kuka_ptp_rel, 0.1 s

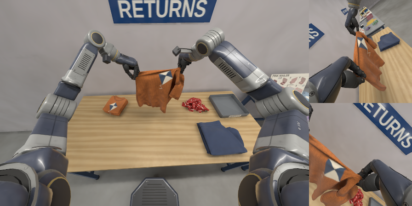R joints 35 90 -66 81 61 -76 33, 636 -150 1363, 13 2 -99, 98 17 13, 0, tips 14 39 125, 25 49 125, 6 49 125, -10 43 56, -22 42 51. L joints 25 81 -49 56 89 -87 -44, 618 119 1333, 3 -8 -100, -33 94 -9, 0, tips 13 -40 125, 24 -47 125, 6 -52 126, -10 -43 56, -22 -42 51. Torso joints 825. Base. Head 0 49. Camera 114 0 1683, 66 0 -75, 0 -100 0

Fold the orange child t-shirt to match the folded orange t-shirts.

R: PTP_REL {A1 -0.03, A2 0.00, A3 -0.01, A4 -0.05, A5 0.00, A6 0.01, A7 -0.01}
L: PTP_REL {A1 -0.02, A2 0.01, A3 0.00, A4 -0.06, A5 0.00, A6 0.00, A7 -0.04}
